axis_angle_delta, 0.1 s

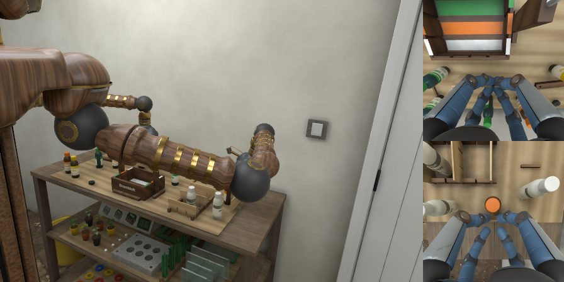R 663 -472 932, -1 29 -96, 71 -67 -21, 28, tips 0 -24 179, 24 0 179, 0 24 179, -24 0 179. L 678 63 959, 0 0 -100, -70 71 0, 4, tips 0 11 177, 11 1 177, -1 -12 177, -12 -2 178. Base. Camera -371 -839 1497, 85 42 -30, 46 -89 5

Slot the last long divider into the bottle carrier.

right position: -0.1 0.5 -1.5; rotation: 0.77 0.15 -0.62 0.2; gripper: 2.8; thumb: 0.0 0.0 0.0; index: 0.1 0.0 0.0; middle: 0.0 0.0 0.0; ring: -0.1 0.0 0.0
left position: -2.6 -1.6 2.8; rotation: 0.16 0.32 0.93 0.3; gripper: 0.0; thumb: 0.0 -1.7 -1.1; index: -2.5 -0.2 -1.7; middle: 0.1 2.5 -1.7; ring: 2.6 0.3 -1.8
base: 0.0 0.0 0.0
